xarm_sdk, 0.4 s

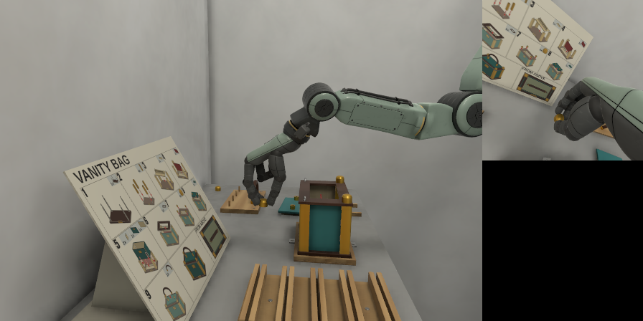R 674 272 121, 1 0 -100, 100 -4 1, 12, tips 19 40 148, 31 71 150, 8 70 149, -14 50 68. Base. Camera 389 1086 373, 38 -91 -18, -92 -39 -1
arm.set_servo_cartesian([673.8, 271.7, 121.1, 179.7, 0.0, 87.7])
arm.set_gripper_position(86)
arm.move_thumb(19.1, 39.8, 148.4)
arm.move_index(31.0, 71.4, 150.4)
arm.move_middle(8.0, 69.8, 149.4)
arm.move_ring(-13.6, 50.4, 68.0)
base.move(0.0, 0.0, 0.0)

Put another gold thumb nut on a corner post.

arm.set_servo_cartesian([648.5, 214.1, 165.0, 180.0, 0.0, 104.9])
arm.set_gripper_position(0)
arm.move_thumb(21.1, 57.3, 142.5)
arm.move_index(29.0, 61.8, 147.3)
arm.move_middle(8.1, 63.4, 146.5)
arm.move_ring(-13.6, 51.3, 67.1)
base.move(-0.1, 0.0, 0.0)
